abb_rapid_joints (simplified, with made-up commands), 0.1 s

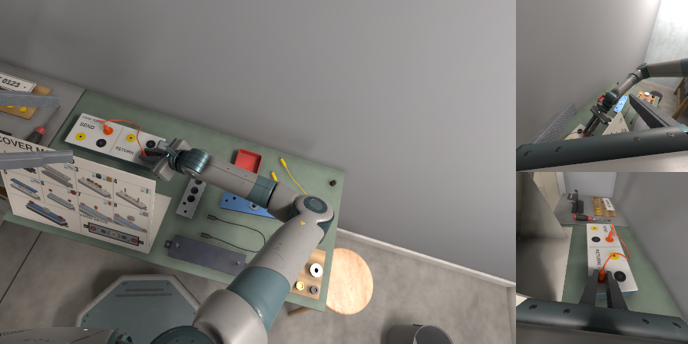R joints 54 44 -84 105 55 -28 5, 613 -57 68, 37 68 -64, 88 -48 0, 18. L joints 47 23 -16 142 -105 90 22, 479 22 451, 33 -85 -42, -90 -41 13, 128. Torso joints 793. Base. Camera 183 -261 983, 38 -17 -91, -2 -98 18
T_ROB_R: MoveAbsJ [54.2,43.5,-84.2,105.4,55.5,-28.3,5.1], v10, fine, tool0;
T_ROB_R: g_MoveTo 17.6;
T_ROB_L: MoveAbsJ [47.4,22.7,-16.4,141.5,-104.5,90.2,21.8], v10, fine, tool0;
T_ROB_L: g_MoveTo 128.0;
Set_torso [793.2];
Set_base [0.0,0.0,0.0];

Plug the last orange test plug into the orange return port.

T_ROB_R: MoveAbsJ [53.8,43.4,-83.7,105.7,54.2,-29.2,6.2], v20, fine, tool0;
T_ROB_R: g_MoveTo 26.2;
T_ROB_L: MoveAbsJ [47.4,22.7,-16.5,141.6,-104.5,90.2,21.9], v10, fine, tool0;
Set_base [-0.2,-0.1,0.0];
